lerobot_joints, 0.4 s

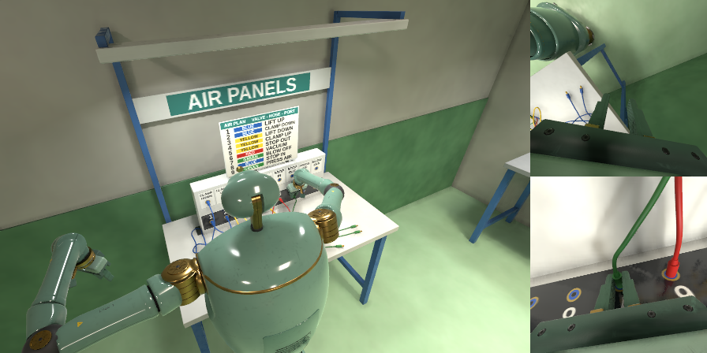R joints 75 50 -78 54 98 -64 22, 635 -467 79, 39 2 -92, -1 100 2, 13. L joints 83 106 -68 114 137 -105 3, 328 499 276, 15 -14 -98, 65 76 -1, 31. Torso joints 338. Base. Camera -473 201 1079, 76 -34 -55, -43 -90 -4
{"right_j1.pos": 74.7, "right_j2.pos": 49.8, "right_j3.pos": -78.2, "right_j4.pos": 54.4, "right_j5.pos": 98.0, "right_j6.pos": -64.0, "right_j7.pos": 21.7, "right_grip.pos": 12, "left_j1.pos": 83.3, "left_j2.pos": 105.5, "left_j3.pos": -67.6, "left_j4.pos": 114.3, "left_j5.pos": 137.0, "left_j6.pos": -105.4, "left_j7.pos": 3.2, "left_grip.pos": 28, "t1.pos": 338.0, "forward.pos": 0.0, "left.pos": 0.0, "turn_left.pos": 0.0}

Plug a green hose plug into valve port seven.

{"right_j1.pos": 74.7, "right_j2.pos": 49.8, "right_j3.pos": -78.0, "right_j4.pos": 54.4, "right_j5.pos": 98.3, "right_j6.pos": -64.3, "right_j7.pos": 21.1, "right_grip.pos": 29, "left_j1.pos": 83.3, "left_j2.pos": 105.4, "left_j3.pos": -67.6, "left_j4.pos": 114.3, "left_j5.pos": 137.0, "left_j6.pos": -105.4, "left_j7.pos": 3.2, "left_grip.pos": 28, "t1.pos": 338.1, "forward.pos": -0.2, "left.pos": 0.0, "turn_left.pos": 0.0}
